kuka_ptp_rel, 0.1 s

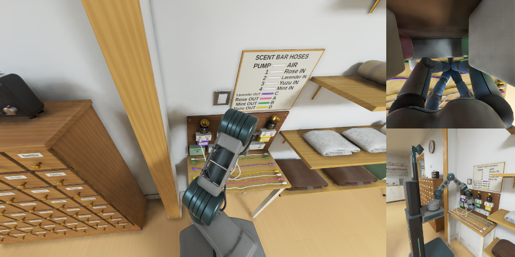R joints -36 80 32 107 -5 22 96, 550 -207 107, 29 -17 -94, -72 -68 -10, 7, tips 0 -14 155, 15 0 156, 0 12 158, -9 0 158. Torso joints 549. Base. Camera 24 154 810, 75 -8 -66, -11 -99 0

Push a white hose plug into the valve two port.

PTP_REL {A1 -0.07, A2 -0.02, A3 -0.03, A4 0.05, A5 0.04, A6 -0.03, A7 0.07}
GRIP(0.0)
SET_thumb({thumb_x 0.0, thumb_y -7.3, thumb_z 5.8})
SET_index({index_x 9.2, index_y 0.0, index_z 9.6})
SET_middle({middle_x 0.0, middle_y 10.7, middle_z 11.6})
SET_ring({ring_x -11.3, ring_y 0.0, ring_z 11.9})
SET_base({forward -0.3, left 0.0, turn_left -0.04})
